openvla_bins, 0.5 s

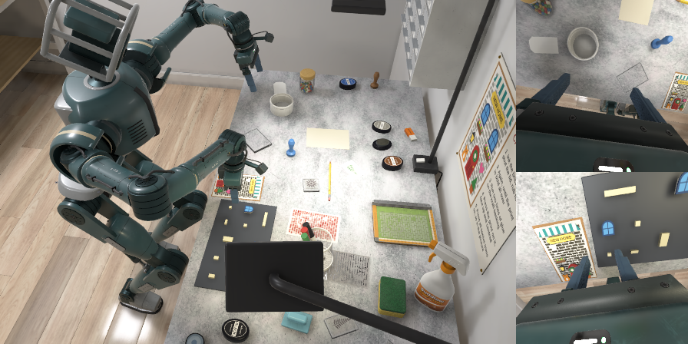R -66 63 1335, 2 68 73, -9 73 -67, 45. L -6 -327 1536, 28 69 67, -17 72 -67, 110. Base. Camera 1086, -2 -68 -73

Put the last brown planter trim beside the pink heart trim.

131 191 64 130 153 156 105 128 128 128 128 128 128 255 128 128 128
